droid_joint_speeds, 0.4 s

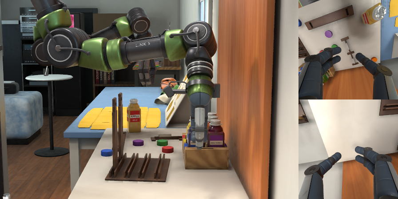R joints 13 19 80 -36 -92 -103, 568 -390 161, 1 7 -100, 7 100 7, 32, tips 0 -25 145, 12 24 147, -12 24 146. L joints 2 -7 122 -35 -93 -120, 434 293 221, 5 -3 -100, 35 94 -1, 33, tips 0 26 146, 12 -24 147, -12 -25 147. Torso joints 771. Base. Camera 475 -1487 425, -2 99 -15, 100 2 0

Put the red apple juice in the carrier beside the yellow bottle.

[0.00, 0.00, 0.00, 0.00, 0.00, 0.00, 0.75, 0.000, 0.000, 0.000, 0.000, 0.000, 0.000, 0.000, 0.000, 0.000, 0.68, -0.01, -0.18, 0.09, 0.08, -0.03, 0.74, 0.000, 0.000, 0.000, 0.000, 0.000, 0.000, 0.000, 0.000, 0.000, 0.000, 0.000, 0.000, 0.000]
